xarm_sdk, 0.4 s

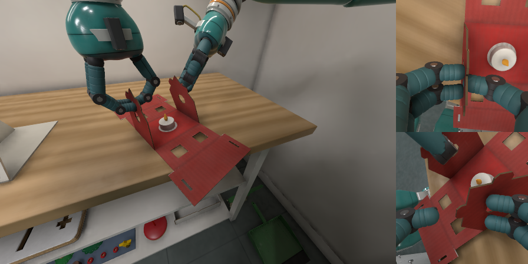R 429 -166 100, -13 64 -76, 84 -33 -43, 45, tips 0 -32 129, 12 31 131, -12 31 130. L 434 -59 80, -1 0 -100, 19 -98 -1, 0, tips 0 10 129, 12 -4 130, -12 -4 130. Base. Head -32 39. Camera 174 -45 205, 66 -41 -63, -53 -85 0
right.set_servo_cartesian([429.3, -166.3, 100.0, -150.5, -29.8, 52.8])
right.set_gripper_position(306)
right.move_thumb(0.0, -31.6, 129.2)
right.move_index(11.5, 31.3, 130.6)
right.move_middle(-11.5, 30.8, 130.2)
left.set_servo_cartesian([434.2, -58.5, 79.9, -179.6, 0.5, 11.2])
left.set_gripper_position(0)
left.move_thumb(0.0, 9.8, 129.1)
left.move_index(11.5, -4.0, 130.2)
left.move_middle(-11.5, -4.0, 130.1)
base.move(0.0, 0.0, 0.0)
head.move(-31.7, 38.9)

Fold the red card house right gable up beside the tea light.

right.set_servo_cartesian([420.6, -150.2, 85.6, -163.2, -43.3, 78.0])
right.move_thumb(0.0, -31.6, 129.3)
right.move_index(11.5, 31.0, 130.6)
right.move_middle(-11.5, 30.4, 130.0)
left.set_servo_cartesian([434.1, -58.4, 75.9, -179.6, 0.7, 11.2])
left.move_thumb(0.0, -4.3, 120.8)
left.move_index(11.5, 8.7, 122.2)
left.move_middle(-11.5, 8.6, 122.2)
base.move(0.0, 0.1, 0.0)
